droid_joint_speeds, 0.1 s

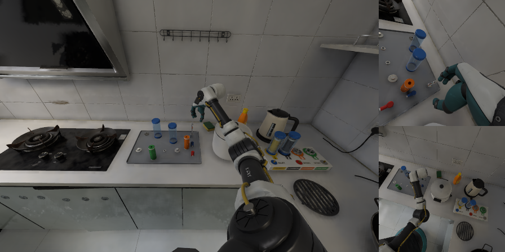R joints 39 55 77 51 -82 -4, 515 -599 1035, 0 -1 -100, 99 -14 0, 43, tips 14 18 124, 24 76 126, 6 76 125, -10 40 66, -22 39 59. Torso joints 347. Base. Head -45 34. Camera 72 -69 1465, 57 -59 -58, -71 -71 2

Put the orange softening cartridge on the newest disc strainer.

[0.00, -0.31, -0.13, 0.23, 0.00, -0.76, 0.55, 0.000, 0.000, 0.000, 0.000, 0.000, 0.000, 0.000, 0.000, 0.000, 0.000, 0.000, 0.000, 0.000, 0.000, 0.000, 0.000, 0.000, 0.000, 0.00, 0.00, 0.00]
